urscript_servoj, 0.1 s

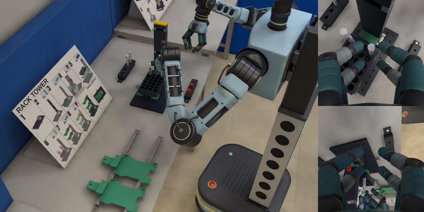R joints 44 36 -39 118 -107 101 66, 422 -88 155, 3 37 -93, -100 8 0, 22, tips 19 -19 131, 19 19 131, -19 20 131, -19 -20 131. L joints 23 48 -24 132 59 -78 94, 454 125 161, 43 -47 -77, -74 -68 0, 22, tips 18 19 131, 19 -19 131, -19 -19 131, -19 19 131. Torso joints 620. Base. Camera -171 1162 1117, 38 -61 -70, -85 -53 0
servoj([0.7661, 0.6290, -0.6843, 2.0529, -1.8666, 1.7565, 1.1454]) # right
rq_move(205) # right
set_thumb([0.019, -0.019, 0.131]) # right
set_index([0.019, 0.019, 0.131]) # right
set_middle([-0.019, 0.020, 0.131]) # right
set_ring([-0.019, -0.020, 0.131]) # right
servoj([0.3987, 0.8358, -0.4240, 2.2991, 1.0328, -1.3606, 1.6454]) # left
rq_move(205) # left
set_thumb([0.018, 0.019, 0.131]) # left
set_index([0.019, -0.019, 0.131]) # left
set_middle([-0.019, -0.019, 0.131]) # left
set_ring([-0.019, 0.019, 0.131]) # left
set_torso([0.620])
set_base([0.000, 0.000, 0.0000])

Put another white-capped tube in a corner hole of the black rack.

servoj([0.7664, 0.6288, -0.6845, 2.0519, -1.8666, 1.7564, 1.1449]) # right
rq_move(204) # right
set_index([0.019, 0.019, 0.130]) # right
servoj([0.5378, 0.7996, -0.4112, 2.2160, 1.1028, -1.4446, 1.6363]) # left
set_index([0.019, -0.020, 0.131]) # left
set_ring([-0.019, 0.018, 0.131]) # left
set_base([0.000, 0.000, 0.0001])
